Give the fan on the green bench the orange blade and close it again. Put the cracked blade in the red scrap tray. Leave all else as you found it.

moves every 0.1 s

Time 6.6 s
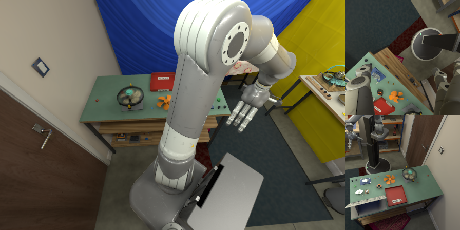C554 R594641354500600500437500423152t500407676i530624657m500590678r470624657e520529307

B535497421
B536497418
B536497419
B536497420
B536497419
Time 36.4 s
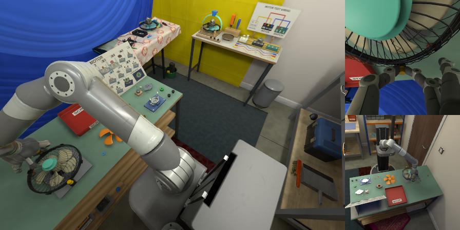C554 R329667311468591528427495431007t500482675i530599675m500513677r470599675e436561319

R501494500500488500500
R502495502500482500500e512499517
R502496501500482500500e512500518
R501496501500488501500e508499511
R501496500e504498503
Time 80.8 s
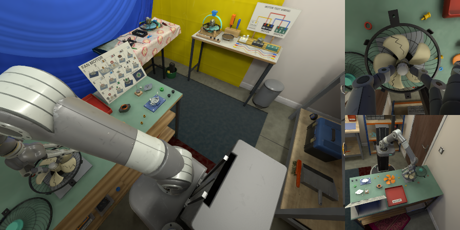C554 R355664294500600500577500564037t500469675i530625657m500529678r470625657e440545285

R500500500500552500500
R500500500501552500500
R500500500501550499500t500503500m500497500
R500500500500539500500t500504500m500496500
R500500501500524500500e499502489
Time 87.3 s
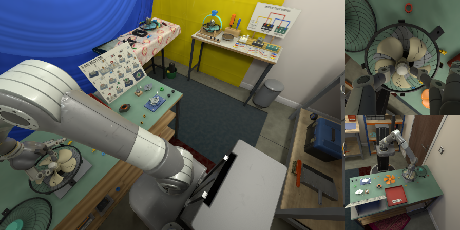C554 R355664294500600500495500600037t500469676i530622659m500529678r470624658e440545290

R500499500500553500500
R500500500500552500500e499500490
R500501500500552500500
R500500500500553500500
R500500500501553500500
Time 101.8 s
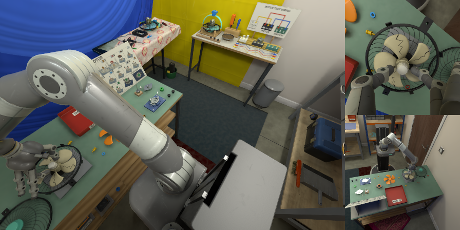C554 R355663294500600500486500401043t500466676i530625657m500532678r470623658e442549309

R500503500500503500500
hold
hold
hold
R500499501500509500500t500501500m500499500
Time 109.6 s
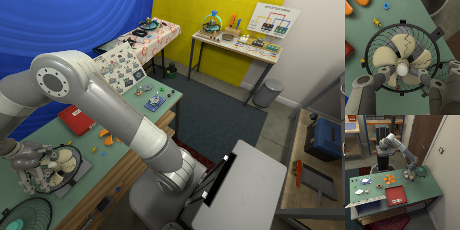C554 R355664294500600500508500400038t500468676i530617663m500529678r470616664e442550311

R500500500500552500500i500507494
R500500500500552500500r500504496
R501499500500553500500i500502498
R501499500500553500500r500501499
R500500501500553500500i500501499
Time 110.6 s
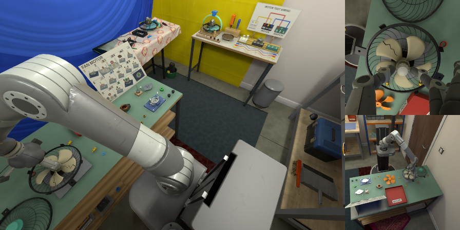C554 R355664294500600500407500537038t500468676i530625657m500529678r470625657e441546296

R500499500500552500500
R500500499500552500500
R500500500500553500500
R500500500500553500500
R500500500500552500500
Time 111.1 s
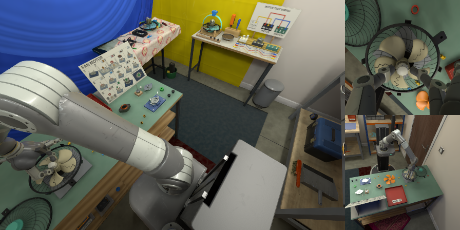C554 R355664294500600500482500598038t500468676i530625657m500529678r470625657e441545288

R500500500501552500500
R500500500501553500500
R501500500500553500500
R501500500500553500500
R500500500500552500500
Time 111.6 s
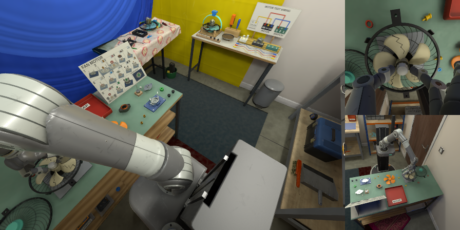C554 R356664294500600500575500567038t500468676i530625657m500529678r470625657e440545280

R500500500500552500500
R500500500500553500500
R500499500500552500500t500503500m500497500
R500499500500542500500t500506500m500494500
R500500500500527500500
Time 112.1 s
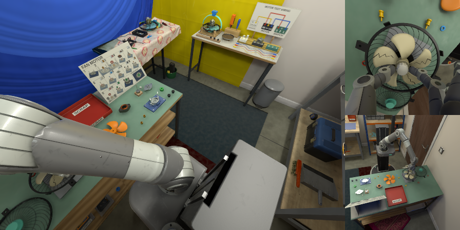C554 R355663294500600500598500478033t500470676i530625657m500527678r470625657e439546272

R501501501501507500500t500506500m500494500e498502492
R501500501501488500500t500502499m500497499
R500500500500469500500t500506498i500496504m500490497r500496503
R500500500500455500500t500510496i500493506m500484494r500493506
R500500500500448500500t500512496i500493506m500482493r500493506
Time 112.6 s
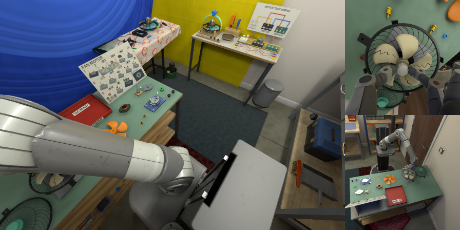C554 R355664294500600500599500511027t500473676i530622660m500523678r470621660e439546273

R500499500500447500500t500512496i500492506m500482493r500492506
R500499500500447500500i500492506r500492506
R500499500500447500500i500492506r500492506
R500499500500447500500i500492505r500492505
R500499500499447500500i500492505r500492505
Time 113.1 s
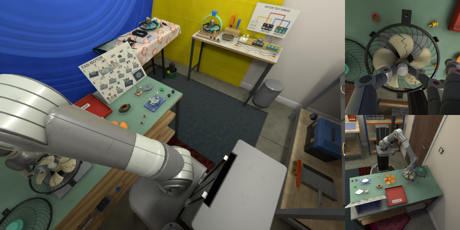C554 R355664294500600501543500590026t500474676i530610669m500523678r470609669e440545281

R501499500499447500500i500492505r500492504
R500499500500447500500i500492505r500492504
R500499500500448500500
R501499500500448500500r500493503
R501499500500447500500
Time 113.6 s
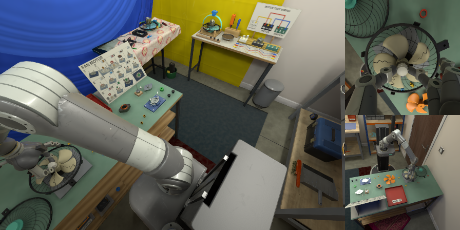C554 R355664294500600500446500584026t500474676i530600675m500523678r470598675e441545289

R501499500500447500500
R500500500500447500500
R500500500500447500500
R501500500500447499500
R501500500500447499500
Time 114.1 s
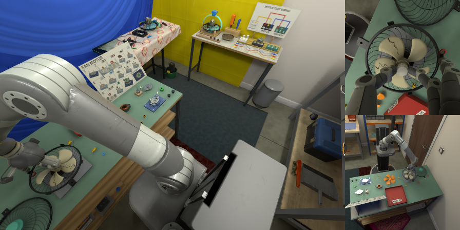C554 R355664294500600500400500498026t500474675i530599675m500523678r470595676e441546297

R500500500500447500500
R501500500500448500500
R501500500500448500500
R500500500500447500500
R500500500500447500500
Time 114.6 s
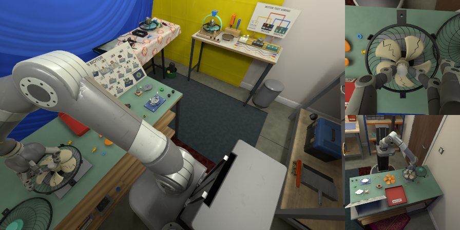C554 R355664294500600500449500414026t500474675i530599675m500523678r470595676e442547304

R500499500500448500500
R501500500500447500500
R501500500500447500500
R500500500500448500500
R500500500500450500500e499509517
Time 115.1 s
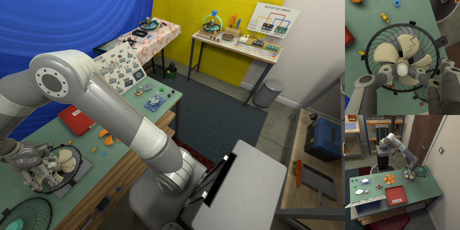C554 R355664294500600500546500411026t500474675i530599675m500523678r470595676e442550312

R500500500500459500500
R500499500500471500500e500506511
R500498500500484500500
R500497501500494500500
R500497500
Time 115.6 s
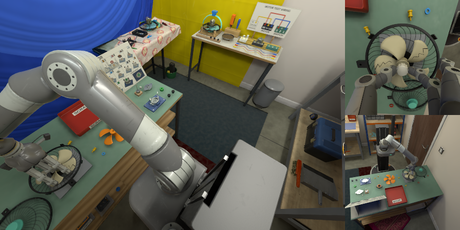C554 R355663294500600500582500443026t500474675i530599675m500523678r470595676e443552317

hold
hold
hold
R500493500
R498487498500502500500
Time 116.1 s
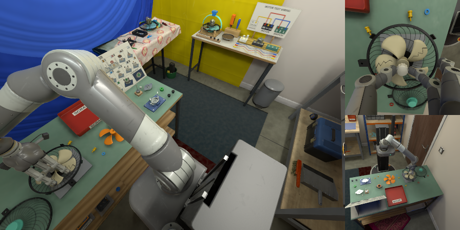C554 R355660294500600500582500442026t500474675i530599675m500523678r470595676e443552316

R490484495500506500500
R482486493500510500500
R479491500500514500500
R479495510500517500500
R480497519500518501500
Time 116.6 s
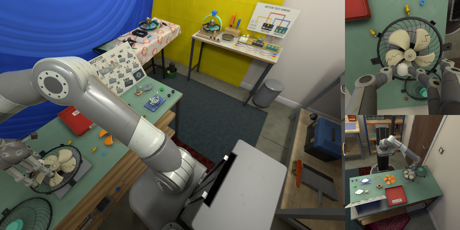C554 R345655295500600500565500424026t500474675i530599675m500523678r470595676e438554313

R481500521500518501500
R483501522500518501500
R482501522500518501500
R482501522500519502500
R483502523500519502500
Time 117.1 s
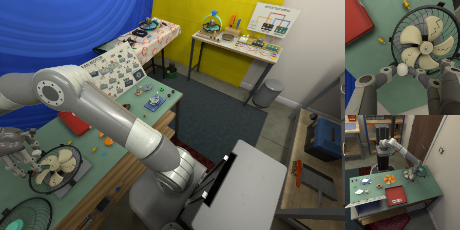C554 R335656307498600500534501406026t500474675i530599675m500523678r470595676e433561314

R483501523500518501500
R483502522500518501500
R483503521500518501500
R484504521500518501500
R485505521500518501500
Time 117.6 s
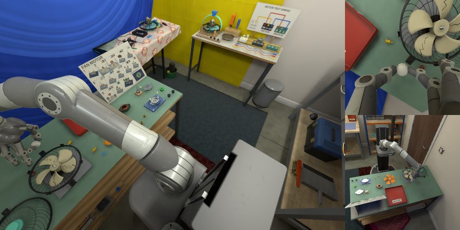C554 R326657319497600500500500400026t500474675i530599675m500523678r470595676e426569314

R486506520500518501500
R487508520500518501500
R489510519500518501500
R490512516500518500500
R493515515500519500500
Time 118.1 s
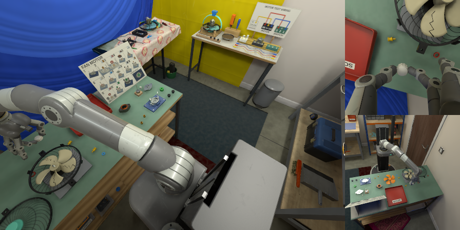C554 R320663329497600501465500406026t500474675i530599675m500523678r470595676e419581314

R496519514500519500500
R499522512500518500500
R502527509500518499500
R505532507499518499500
R506532505499517499500
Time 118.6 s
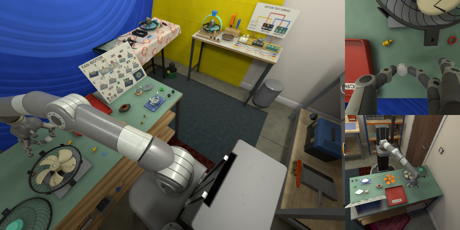C554 R321677335499600500434500425026t500474675i530599675m500523678r470595676e417589315

R507529505499515499500
R504524504500510499500
R502519502500505500500
R501511500
hold
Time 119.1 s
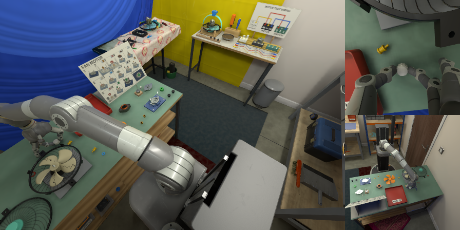C554 R322688336500600500425500434026t500474675i530599675m500523678r470595676e416593317

R500499500500500500500
R500499500
hold
hold
R500502501
R500505501
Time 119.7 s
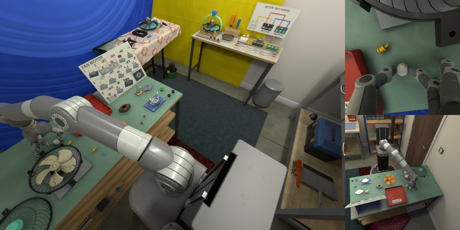C554 R322688336500600500425500434026t500474675i530599675m500523678r470595676e416594317

R500507501
R500506500
R500504500
hold
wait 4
R501501500
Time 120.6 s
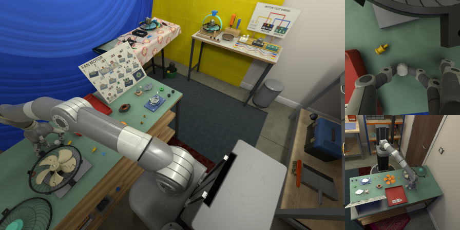C554 R322690336500600500425500434026t500474675i530599675m500523678r470595676e415595317

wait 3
Rt500506498m500491497
Rt500501500m500499500
Rt500498500m500501500
Rt500497500m500502500
Rt500496500m500504500
Rt500493500i500507496m500507500r500508496
Rt500492500i500514491m500508500r500519490
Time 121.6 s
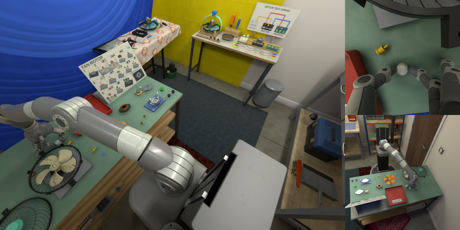C554 R322690336500600500425500434034t500470675i530600674m500527678r470596675e415595317

Rt500492500i500515491m500508500r500520488
Ri500514490r500518488
Rt500496501i500512490m500504501r500512491
Rt500501500i500510492m500498500r500508493
R500500500t500507499i500501499m500490498r500499500e501502504
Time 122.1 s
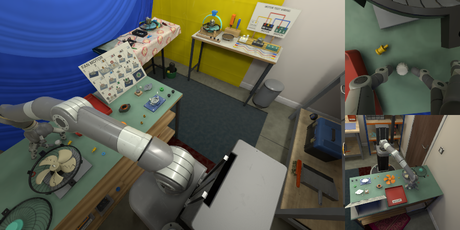C554 R322690336500600500425500434047t500463676i530621660m500533678r470622659e415595317

Rt500512498i500492506m500483496r500493506
R500499501t500512497i500492506m500484495r500492506
R499494500t500497501i500506495m500507502r500505496
R500486500i500509493m500513504
R502476502t500489502m500518503
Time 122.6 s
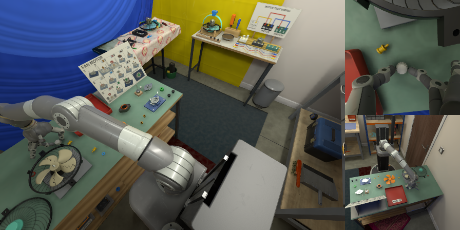C554 R322688336500600500425500434037t500468675i530622659m500528677r470622659e416594318

R507469505500502500500t500493501m500509501
R512462504500504500500m500503500
R519458498500505500500
R524460486500506500500
R527469471499507500500
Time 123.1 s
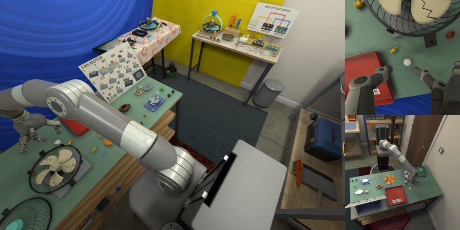C554 R330668335499600500420500440052t500462676i530625657m500537678r470624657e425574318

R528478462499507499500
R528484457500506499500
R527487455500506499500
R527489454499506500500
R526492456499506500500
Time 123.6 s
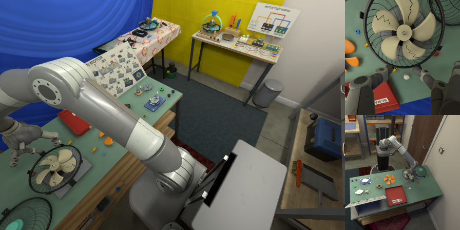C554 R345659312499600500413499450052t500462676i530625657m500537678r470625657e438553310

R526494457499506499500
R521500465499504499500
R512508479500502499500
R505510492
R502506498
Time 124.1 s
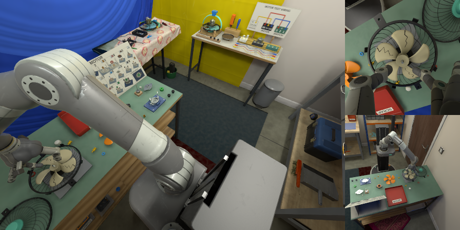C554 R354660297499600500410500456052t500462676i530625657m500537678r470625657e443547304

R501501499499500500500
hold
hold
R499500501
R500501501
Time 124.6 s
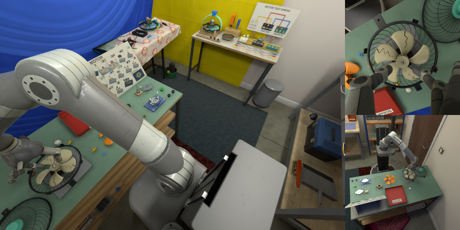C554 R354660296499600499410499456052t500462676i530625657m500537678r470625657e443547304

R500507500
R499512500500499500500
R499514500
R500513500e496505505
R500511499
